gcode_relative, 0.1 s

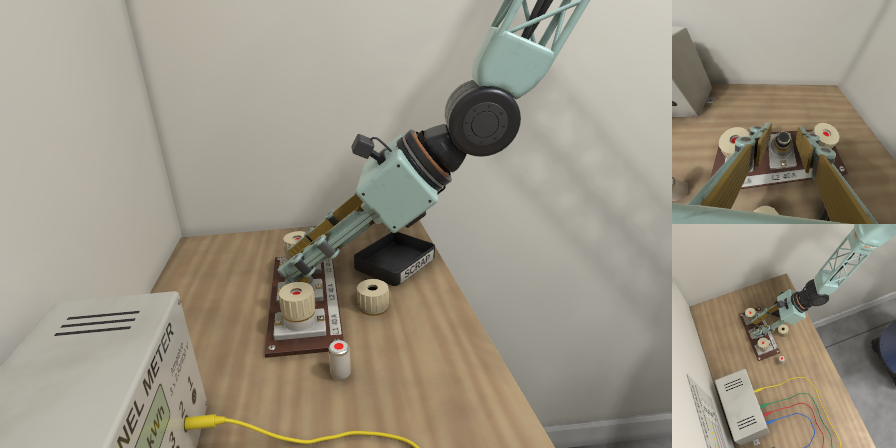R 1018 -234 79, 74 -18 -64, -23 -97 0, 50. Camera 985 364 421, -4 -90 -43, -100 8 -6

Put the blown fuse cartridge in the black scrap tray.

G91 G1 X0.0 Y0.0 Z0.0 A0.0 B0.0 C0.0 S14.9
